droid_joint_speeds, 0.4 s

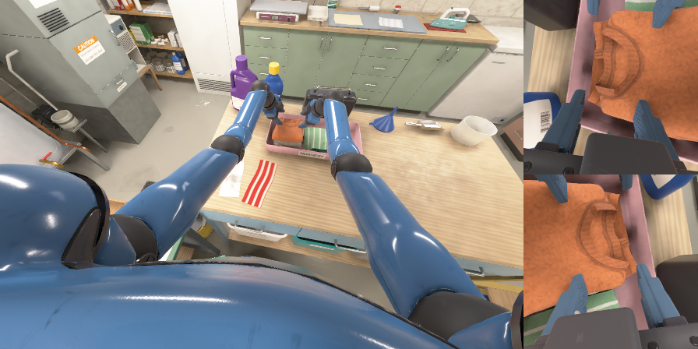R joints -8 59 36 20 -68 -90, 815 -38 109, 41 38 -83, 90 0 44, 57. L joints -5 58 39 21 -70 -92, 814 74 108, 40 -38 -83, -90 0 -43, 57. Torso joints 692. Base. Camera 98 15 703, 52 11 -85, 21 -98 0

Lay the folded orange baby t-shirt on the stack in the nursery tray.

[0.01, 0.02, -0.04, 0.02, 0.06, -0.03, 0.36, 0.00, 0.01, -0.02, 0.01, 0.06, -0.03, 0.36, 0.000, 0.000, 0.000, 0.000]
